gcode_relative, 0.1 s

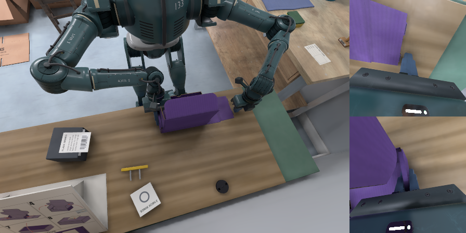R 439 -83 801, 54 -2 -84, -3 -100 0, 9. L 454 294 785, 0 0 -100, 2 100 0, 0. Base. Camera 684 -130 1463, -35 17 -92, 25 97 8

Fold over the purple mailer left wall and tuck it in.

T1 G91 G1 X0.0 Y0.0 Z0.0 A0.0 B0.0 C0.0 S7.4
T2 G91 G1 X-0.1 Y-3.4 Z-0.1
